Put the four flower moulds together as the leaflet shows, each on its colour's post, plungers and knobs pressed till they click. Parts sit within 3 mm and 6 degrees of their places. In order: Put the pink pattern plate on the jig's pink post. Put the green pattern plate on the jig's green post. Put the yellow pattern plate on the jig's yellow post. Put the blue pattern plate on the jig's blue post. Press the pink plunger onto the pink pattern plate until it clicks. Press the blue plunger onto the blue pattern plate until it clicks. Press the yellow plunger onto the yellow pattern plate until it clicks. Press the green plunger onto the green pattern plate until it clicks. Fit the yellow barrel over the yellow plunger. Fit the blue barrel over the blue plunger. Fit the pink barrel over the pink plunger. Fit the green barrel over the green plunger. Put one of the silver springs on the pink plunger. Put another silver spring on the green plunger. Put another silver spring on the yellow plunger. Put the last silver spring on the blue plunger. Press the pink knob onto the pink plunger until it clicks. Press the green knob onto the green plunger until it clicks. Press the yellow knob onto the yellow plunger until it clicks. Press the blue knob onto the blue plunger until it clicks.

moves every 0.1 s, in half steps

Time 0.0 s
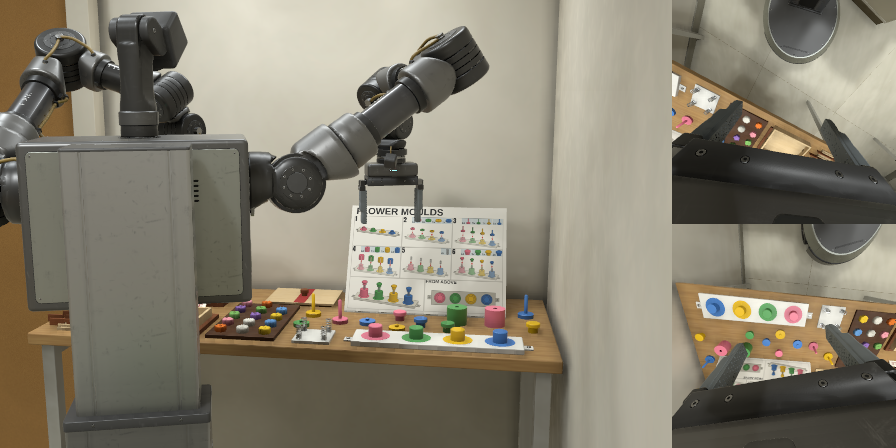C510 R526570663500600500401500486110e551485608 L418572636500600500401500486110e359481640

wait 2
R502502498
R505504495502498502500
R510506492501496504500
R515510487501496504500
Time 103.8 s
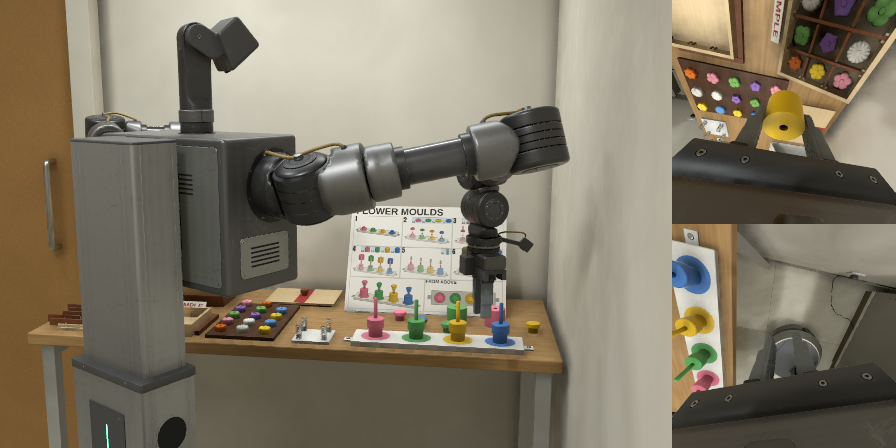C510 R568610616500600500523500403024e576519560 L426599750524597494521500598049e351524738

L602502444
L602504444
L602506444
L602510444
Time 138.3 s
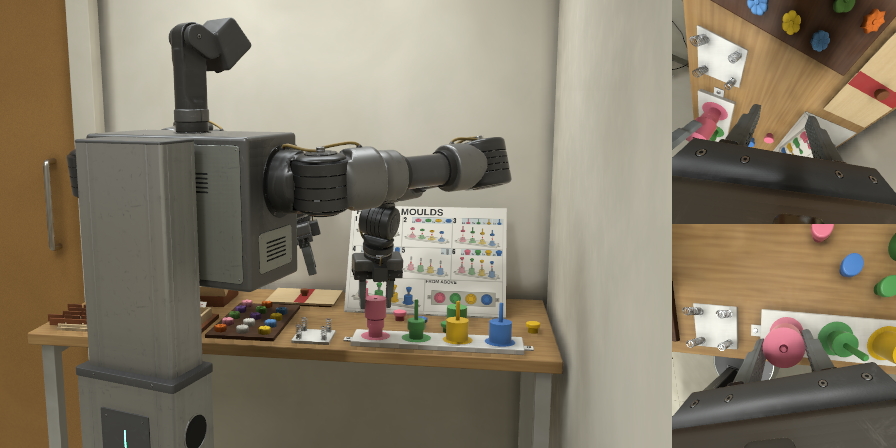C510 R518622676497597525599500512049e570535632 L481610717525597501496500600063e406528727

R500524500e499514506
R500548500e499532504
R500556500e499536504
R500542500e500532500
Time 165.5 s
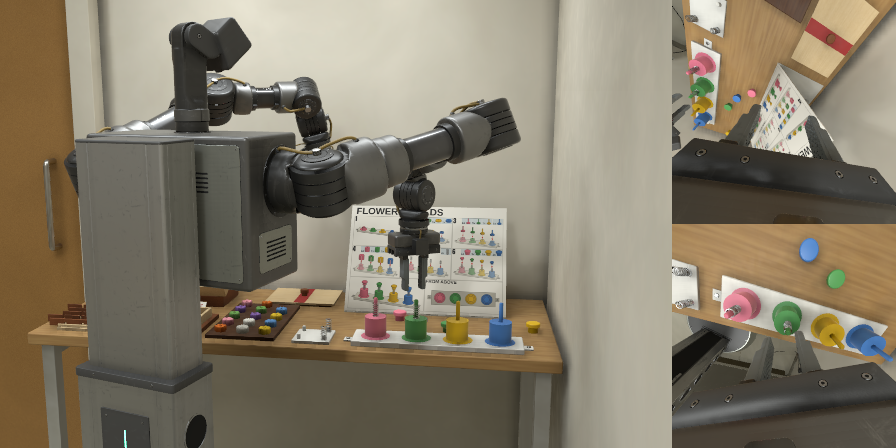C510 R540610670500600500595500532031e571516624 L494570744525597500496501600063e422502711

R420436503e469452532
R398458507e458464552
R390476507e451474565
R388492507e444482572
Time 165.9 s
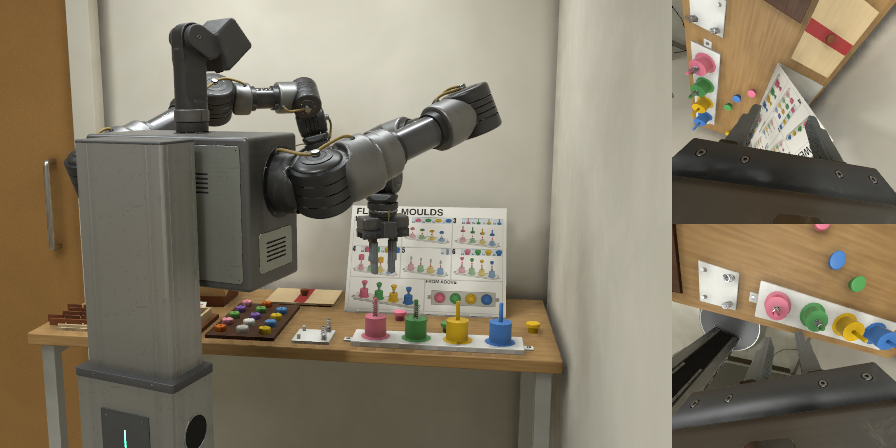C510 R520600671501600500595499532031e564508633 L494570744525597500496501600063e422502711

R387502504
R389518505
R394532506
R407554507
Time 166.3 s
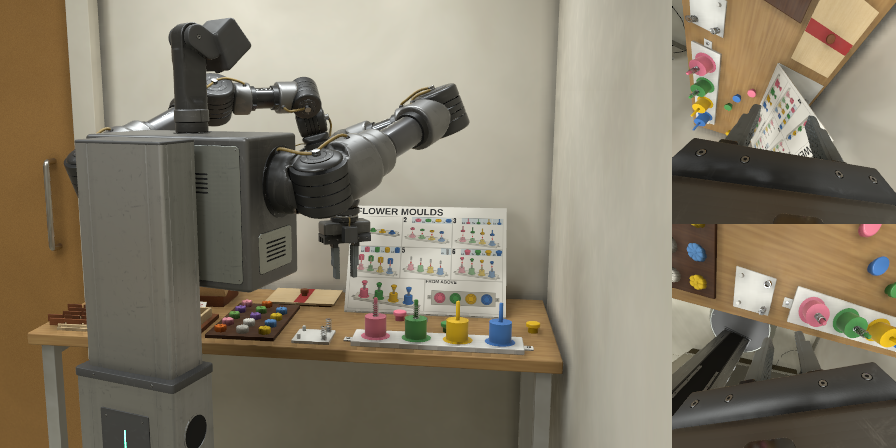C510 R498605672501600500595499532031e550509649 L494570744525597500496501600063e422502711

R423570506
R446582503
R467582501
R484574501e487558524
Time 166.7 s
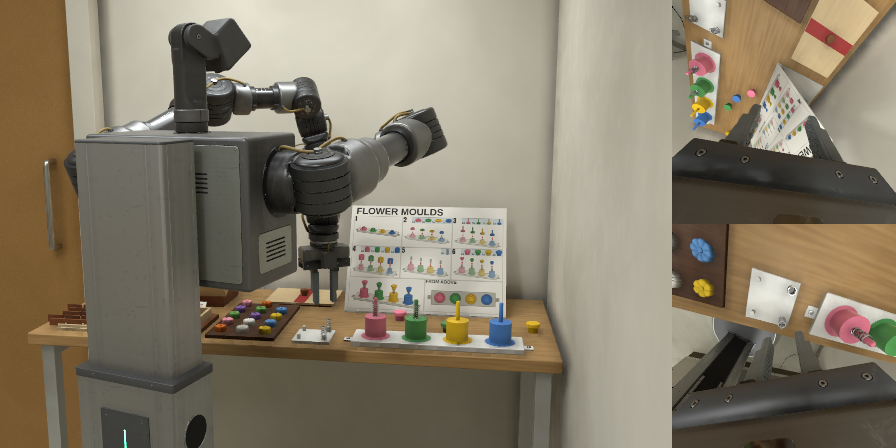C510 R488620673501600500595500532031e541521660 L494570744525597500496501600063e422502711

R492560498e493546515
R498542500e496532507
R498528500
R500514500
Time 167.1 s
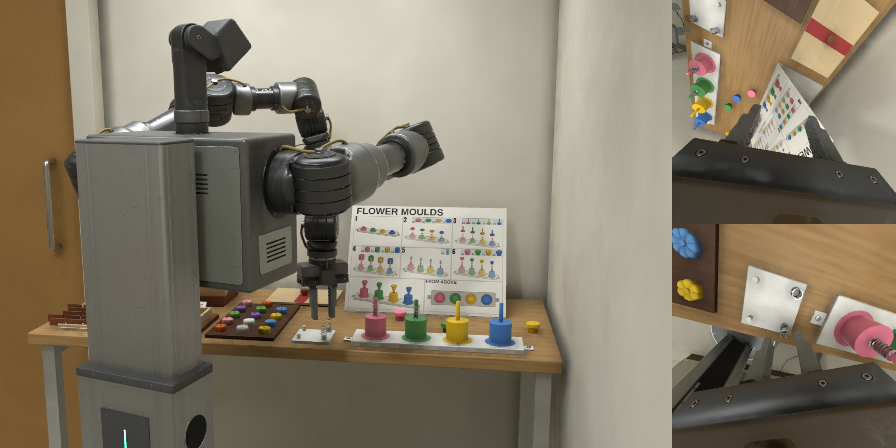C510 R488628673500600500595500532031e540529662 L494570744525597500496501600063e422503711

R500504500
hold
hold
R500522500
R502544498
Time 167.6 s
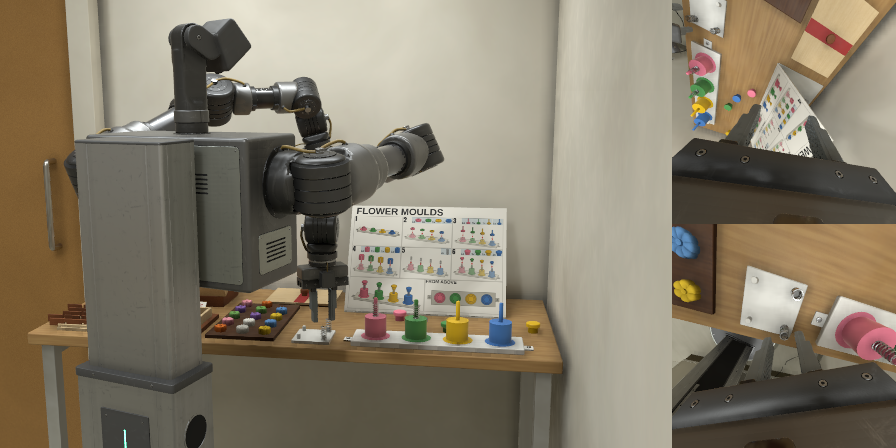C510 R488631673500600500595500532031e539530663 L494570744525597500496501600063e422502711

R502550498
R502538500500500500479
R500524500
R498514498
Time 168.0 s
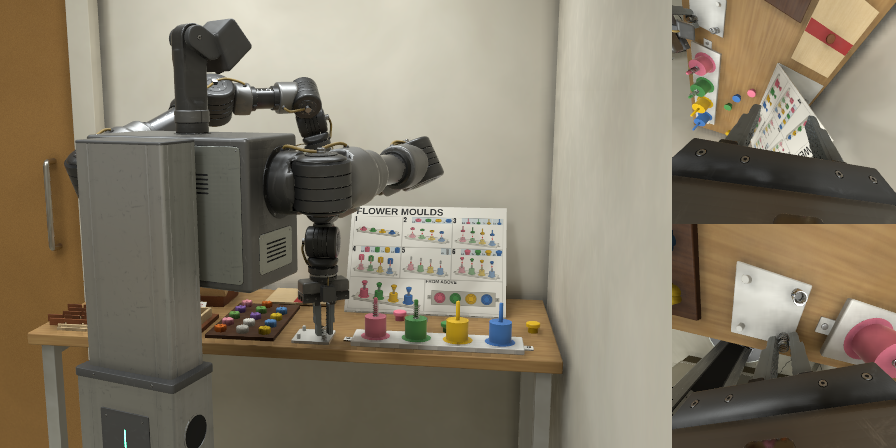C510 R488638673500600500595500532014e539537663 L494570744525597500496501600063e422502711

hold
hold
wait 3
R500474500
R500444500502500502500
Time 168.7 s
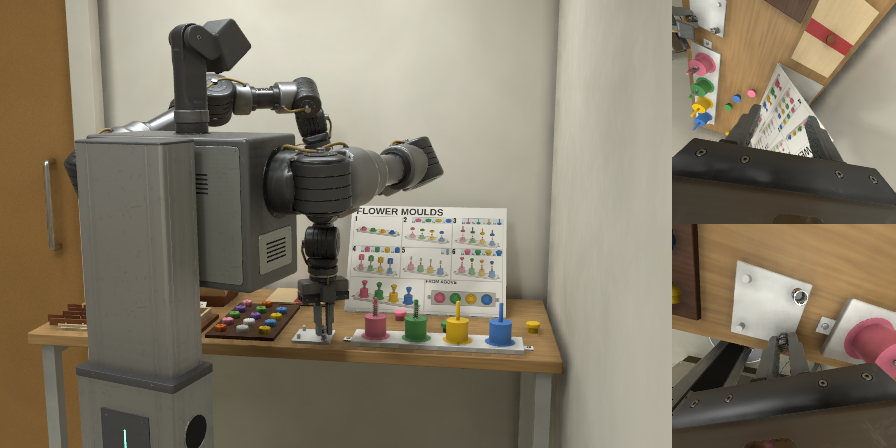C510 R488638673501600500595500532014e539537663 L494570744525597500496501600063e422502711

R510410500
R521398496e522408472
R546400494
R569414492
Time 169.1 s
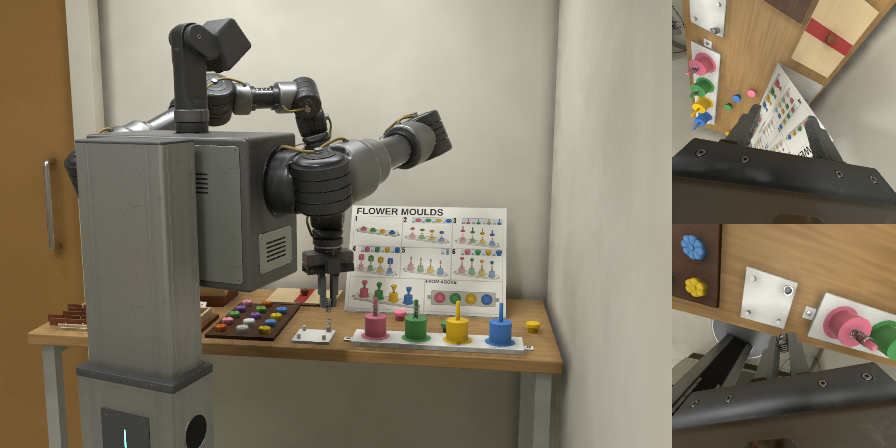C510 R492618672500600501595500532014e544521658 L494570744525597500496501600063e422502711

R592436491
R603454489
R609470489
R613480489
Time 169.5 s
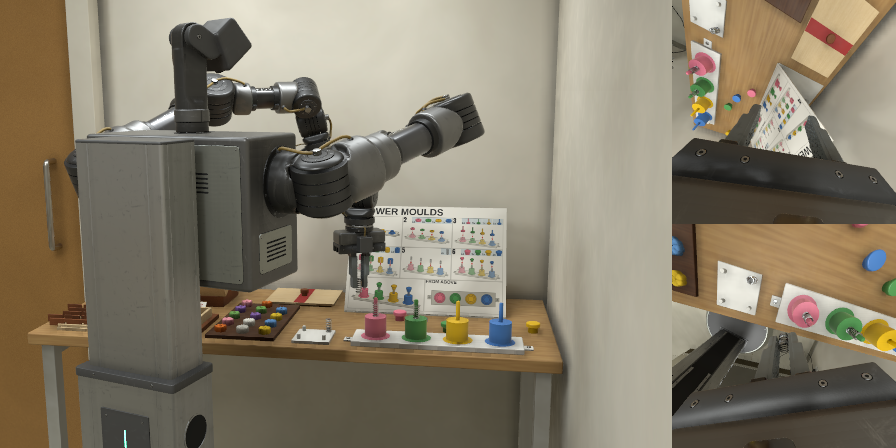C510 R511608671499600501595501532014e559513642 L494570744525597500496501600063e422502711

R613490489e559496416
R615496488e550498421
R617498488
R615500488
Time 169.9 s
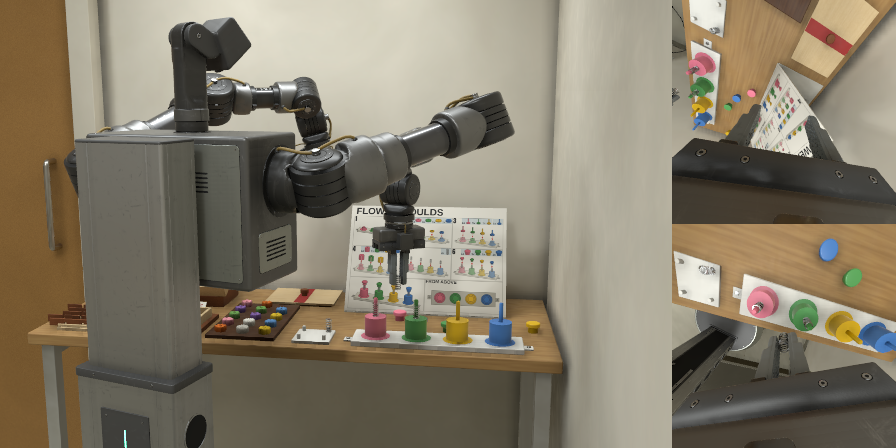C510 R531607669499600500595501532014e570513625 L494570744525597500496501600063e422502711

R611502489
R606502490
R594502492
R584502491
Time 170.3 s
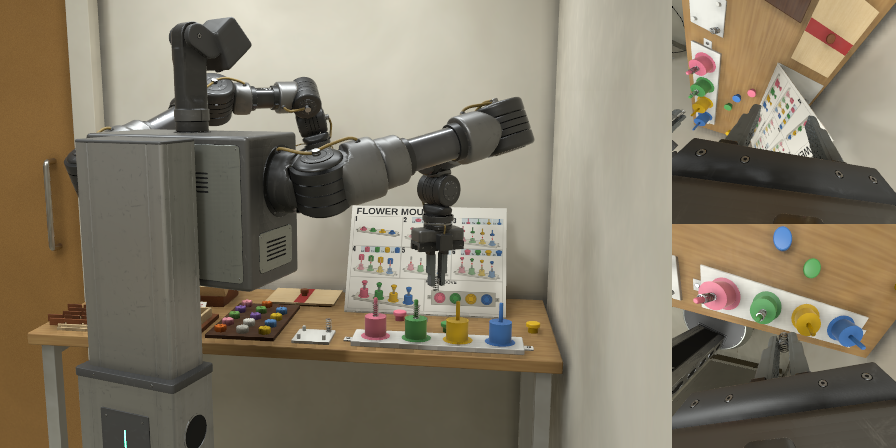C510 R552607667499600500595501532014e576516614 L494570744525597500496501600063e422502711

R565506493
R550508494
R529514498
R510516500
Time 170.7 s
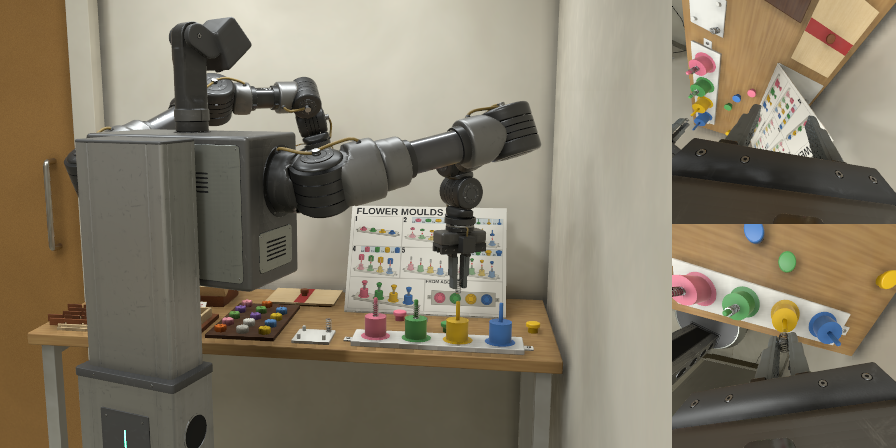C510 R565608666499600500595501532014e578518610 L494570744525597500496501600063e422502711

R500512500
Re497494503
hold
hold
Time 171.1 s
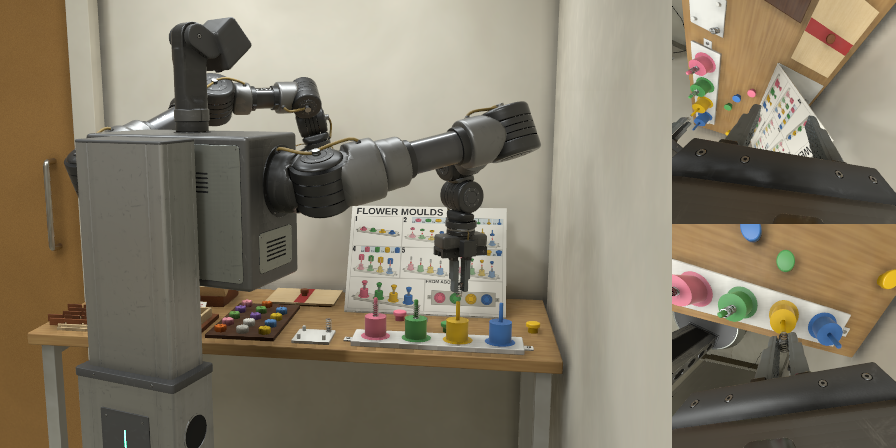C510 R565610666499600500595500532014e577518610 L494570744525597500496501600063e422502711

hold
R498508502
R497516503
R498518502
